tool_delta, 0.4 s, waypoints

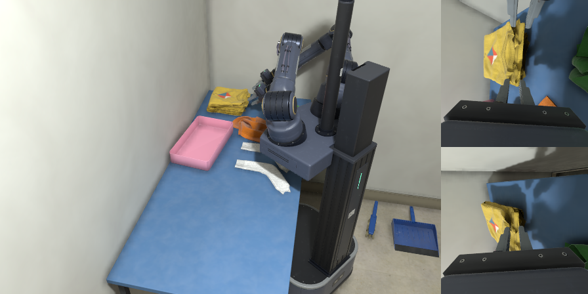R 166 1074 1951, -77 64 5, 63 77 -14, 18. L 135 1075 1827, -67 63 40, 63 76 -13, 21. Base. Camera 1159, -2 60 80, 100 3 0

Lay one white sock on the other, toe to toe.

R499488483487501500505 L505488484488495498500 B500500500
